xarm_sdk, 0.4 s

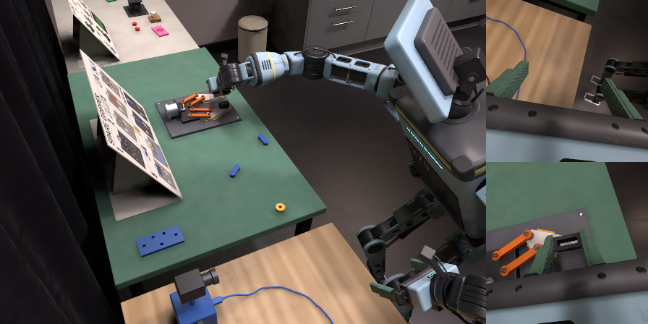R 634 -639 67, 12 -71 -69, -99 -17 0, 37. L 414 307 160, 18 -68 -71, -97 -26 0, 110. Base. Camera 861 646 938, -18 -69 -70, -97 24 1
right.set_servo_cartesian([634.4, -639.5, 67.2, 180.0, -46.0, -80.3])
right.set_gripper_position(289)
left.set_servo_cartesian([414.0, 307.2, 160.1, 179.7, -44.8, -74.8])
left.set_gripper_position(850)
base.move(0.0, 0.0, 0.0)

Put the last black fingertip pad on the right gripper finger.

right.set_servo_cartesian([633.5, -640.2, 56.5, 179.5, -46.3, -80.4])
right.set_gripper_position(0)
left.set_servo_cartesian([414.2, 307.3, 160.2, 179.7, -44.8, -74.8])
base.move(0.1, -0.1, 0.0)
